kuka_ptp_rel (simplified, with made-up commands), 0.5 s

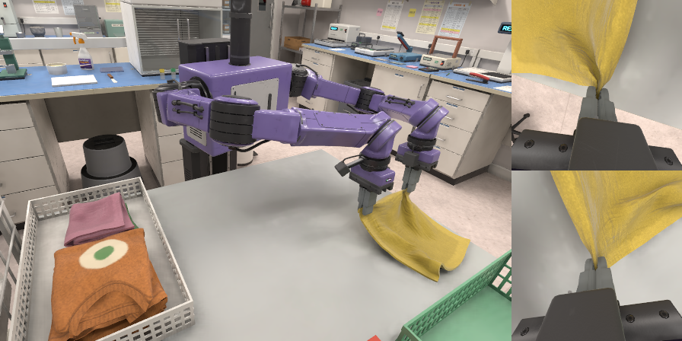R joints 101 12 77 79 -53 -95 19, 540 16 864, 9 1 -100, 96 -25 9, 4. L joints 75 43 112 89 -63 -118 -14, 574 208 867, 9 -4 -99, -99 12 -10, 5. Torso joints 647. Base. Camera 763 -622 1319, -61 61 -51, 69 72 5

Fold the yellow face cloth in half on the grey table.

R: PTP_REL {A1 6.52, A2 7.48, A3 3.83, A4 4.25, A5 5.36, A6 -6.21, A7 -8.49}
R: GRIP(0.0)
L: PTP_REL {A1 11.05, A2 -1.90, A3 -2.86, A4 2.71, A5 9.54, A6 -5.47, A7 14.38}
L: GRIP(0.0)
SET_torso({t1 -1.9})
